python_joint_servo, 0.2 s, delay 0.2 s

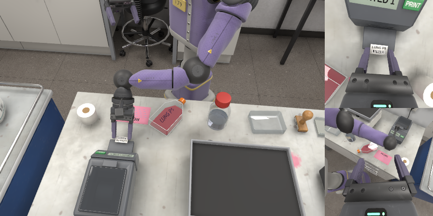R joints 29 53 -15 139 -89 62 -24, 289 -54 283, 28 85 -45, 96 -21 20, 68. L joints 46 13 -55 67 1 -86 -92, 467 142 38, 45 45 -77, 70 -71 0, 40. Torso joints 483. Camera 640 556 733, -39 -47 -79, -77 64 0
right.servo_j([0.500, 0.929, -0.262, 2.433, -1.551, 1.087, -0.425])
right.gripper.move(0.068)
left.servo_j([0.798, 0.221, -0.962, 1.171, 0.023, -1.493, -1.609])
left.gripper.move(0.040)
torso.move(0.483)

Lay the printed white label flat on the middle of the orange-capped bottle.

left.servo_j([0.800, 0.227, -0.959, 1.213, 0.027, -1.532, -1.614])
left.gripper.move(0.037)
